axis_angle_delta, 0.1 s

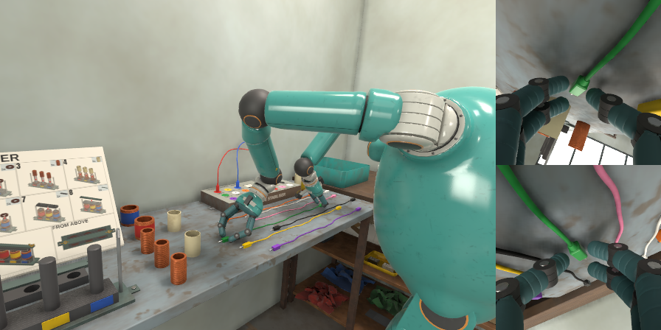R 438 -154 23, 3 -68 -73, 90 -30 31, 17, tips 0 -17 145, 12 17 147, -12 17 147. L 442 349 21, 6 69 -72, -91 -27 -33, 16, tips 0 16 145, 12 -17 147, -12 -16 146. Base. Camera -166 860 411, 71 -67 -21, -68 -73 5

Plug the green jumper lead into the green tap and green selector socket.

right position: 0.0 0.0 -0.5; rotation: 0.19 -0.14 0.97 0.1; gripper: 0.8; thumb: 0.0 0.5 0.0; index: 0.0 -0.6 0.0; middle: 0.0 -0.5 0.0
left position: 0.0 0.0 -0.7; rotation: -0.94 -0.11 -0.32 0.3; gripper: 0.8; thumb: 0.0 -0.3 0.1; index: 0.0 0.6 0.0; middle: 0.0 0.4 0.1
base: 0.0 0.0 0.0
